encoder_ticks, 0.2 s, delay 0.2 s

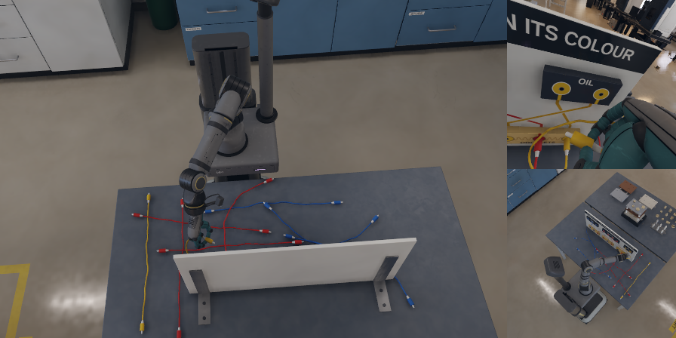R joints -40 21 -64 101 43 41 -2, 543 -75 216, 9 36 -93, 83 -54 -13, 2, tips 15 28 90, 16 48 92, 5 38 52. Torso joints 574. Base. Camera 1160 81 1574, -54 0 -84, 6 100 -3
1593,2290,1315,3198,2535,2511,2027,2,15,28,90,16,48,92,5,38,52,574,0,0,2048

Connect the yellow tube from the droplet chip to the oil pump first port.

1332,2471,1088,3234,2460,2446,2520,0,17,43,83,18,33,83,5,38,52,574,0,0,2048
